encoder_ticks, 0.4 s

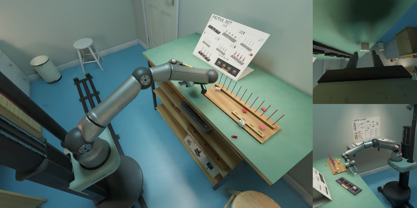R joints -10 62 -31 55 74 98 55, 690 137 41, -18 77 -61, -97 -22 0, 42. Torso joints 377. Base. Camera 224 -435 697, 26 58 -77, 87 -49 -8
1930,2758,1696,2673,2886,3167,2676,42,377,0,0,2048

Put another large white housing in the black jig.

1925,2766,1702,2681,2887,3153,2667,42,377,0,0,2048
